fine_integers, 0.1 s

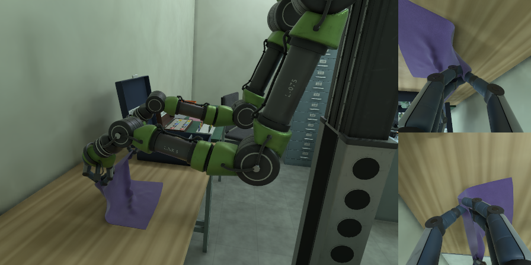R 637 -114 952, 14 9 -99, -99 8 -13, 0, tips 0 -3 145, 12 3 145, -12 4 147. L 635 134 952, 28 -34 -90, 92 37 15, 0, tips 0 3 145, 12 -3 147, -12 -3 146. Base. Camera 219 775 1356, 15 -94 -31, -98 -17 5
63705,-11351,95213,-20247,21765,-406,0,0,-299,14520,1151,321,14548,-1151,446,14749,63525,13400,95227,15455,22132,-1668,0,0,310,14510,1152,-327,14747,-1151,-273,14587,0,0,0

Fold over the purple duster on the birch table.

66236,-11376,92455,-20172,21661,-641,0,0,2693,12389,1151,-1910,13255,-1152,-2100,13212,66104,13482,92562,15457,22052,-1485,0,0,-2741,12393,1152,2358,13134,-1151,1938,13253,-2,-23,0
